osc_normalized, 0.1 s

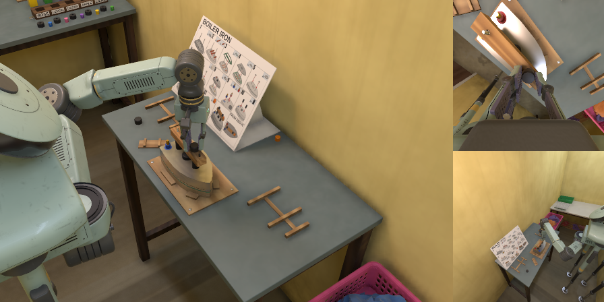R 601 152 161, 1 0 -100, 72 -69 0, 25. Base. Camera 122 -726 1023, 41 62 -67, 83 -55 0

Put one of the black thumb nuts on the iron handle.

[0.002, -0.003, -0.001, 0.001, -0.001, -0.348, 0.64, 0.000, 0.000, 0.000]
